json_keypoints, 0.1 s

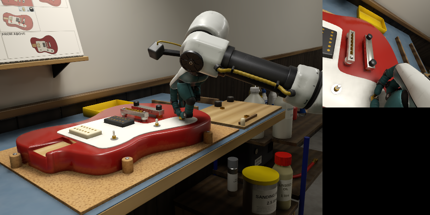R 506 -317 57, 0 0 -100, 57 -82 0, 3, tips 18 33 107, 19 58 108, 6 45 63, -10 43 56, -22 42 51. Base. Camera 343 369 258, 29 -93 -24, -96 -29 -4
{"arm": {"points": [506.2, -316.7, 176.6, 499.3, -307.6, 56.6, 512.6, -326.5, 56.6], "thumb": [18.0, 33.3, 106.7], "index": [19.4, 57.5, 108.5], "middle": [6.2, 45.3, 62.5], "ring": [-10.1, 43.3, 56.1], "little": [-22.1, 42.0, 51.1]}, "base": [0.0, 0.0, 0.000]}

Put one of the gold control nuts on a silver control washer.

{"arm": {"points": [506.4, -317.0, 177.0, 500.1, -308.8, 57.0, 511.9, -325.6, 57.0], "thumb": [18.8, 40.4, 102.8], "index": [19.4, 50.9, 104.7], "middle": [6.2, 44.5, 63.0], "ring": [-10.2, 43.5, 56.0], "little": [-21.7, 42.1, 51.1]}, "base": [-0.1, 0.1, 0.000]}
